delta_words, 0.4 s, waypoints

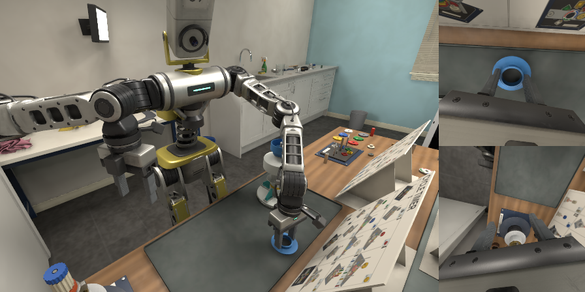R -196 303 382, 0 100 0, 93 0 -38, 70. L 184 551 454, 0 100 -1, -86 0 -51, 47. Base. Camera 578, -1 44 90, 100 3 0

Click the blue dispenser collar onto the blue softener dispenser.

R right 0 L up 25 close 10 B500500500
